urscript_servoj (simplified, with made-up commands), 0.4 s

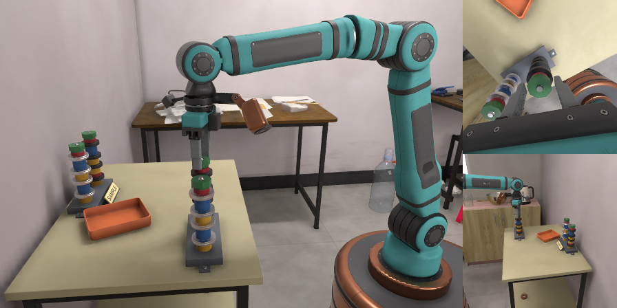R joints -19 12 85 0 83 -147, 743 236 187, 1 0 -100, -24 -97 -1, 51. Camera 668 1002 489, 1 -94 -35, -100 0 -1
servoj([-0.3326, 0.2086, 1.4770, 0.0020, 1.4458, -2.5659])
rq_move(137)

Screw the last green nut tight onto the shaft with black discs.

servoj([-0.3334, 0.2093, 1.4750, 0.0005, 1.4491, -2.5600])
rq_move(190)
